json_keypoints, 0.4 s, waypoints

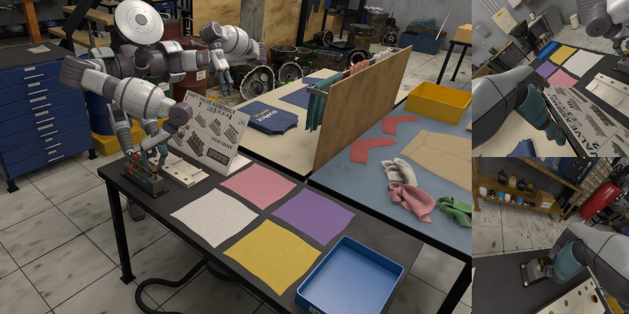R 805 -206 131, -1 0 -100, -41 -91 0, 8, tips 22 38 153, 24 76 154, 9 56 79. L 636 193 344, 0 0 -100, -100 0 0, 119, tips 22 14 152, 30 -130 154, 6 -130 154. Base. Camera 1962 -605 941, -69 48 -53, 54 84 5
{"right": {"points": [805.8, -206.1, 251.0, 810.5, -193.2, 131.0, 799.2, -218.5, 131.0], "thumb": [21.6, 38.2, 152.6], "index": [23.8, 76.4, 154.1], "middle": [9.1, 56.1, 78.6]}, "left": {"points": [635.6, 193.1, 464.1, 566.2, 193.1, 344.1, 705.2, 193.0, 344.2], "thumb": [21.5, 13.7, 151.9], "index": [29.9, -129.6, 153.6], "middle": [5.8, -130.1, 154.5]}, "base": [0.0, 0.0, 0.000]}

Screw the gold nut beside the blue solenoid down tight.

{"right": {"points": [808.5, -207.8, 250.2, 813.6, -194.6, 130.2, 801.8, -220.4, 130.2], "thumb": [22.0, 37.2, 152.7], "index": [23.0, 76.6, 154.2], "middle": [9.1, 56.2, 78.7]}, "left": {"points": [636.8, 192.5, 463.6, 567.4, 192.6, 343.6, 706.4, 192.5, 343.6]}, "base": [0.1, 0.1, 0.000]}
